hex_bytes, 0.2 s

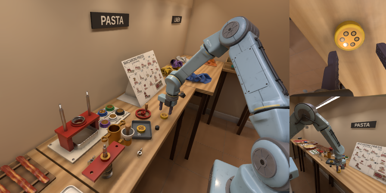R 174 488 719, 0 100 0, -76 0 65, 53. Base. Camera 528, 3 48 87, 100 -7 0

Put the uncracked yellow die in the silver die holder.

8947D185680080080042A800800800
